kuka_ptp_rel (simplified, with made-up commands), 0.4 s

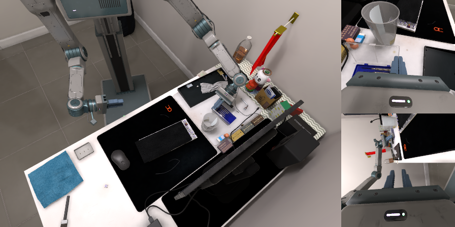R joints 0 -7 95 67 -97 5, 432 10 885, -9 96 -28, 0 -28 -96, 20. L joints 8 43 57 96 -75 81, 522 523 794, 36 -67 -65, -88 -47 0, 0. Torso joints 837. Camera 952 102 1720, -43 16 -89, 23 97 6

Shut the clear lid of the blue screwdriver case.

L: PTP_REL {A1 6.54, A2 -2.52, A3 -17.48, A4 11.69, A5 -9.87, A6 -14.05}
L: GRIP(0.0)
